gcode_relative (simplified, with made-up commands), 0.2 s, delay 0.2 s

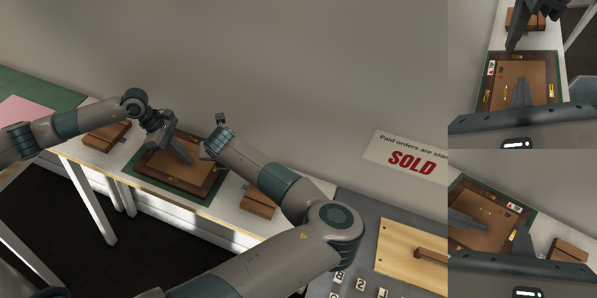R 705 -143 49, 46 17 -87, 35 -94 0, 0. L 664 -37 34, 10 -56 -82, -98 -18 0, 0. Base. Camera 89 -418 897, 59 27 -76, 43 -90 2

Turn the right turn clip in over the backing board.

T1 G91 G1 X-2.2 Y11.4 Z-0.8
T2 G91 G1 X0.3 Y0.0 Z-0.5 A0.0 B0.0 C0.0 S0.8
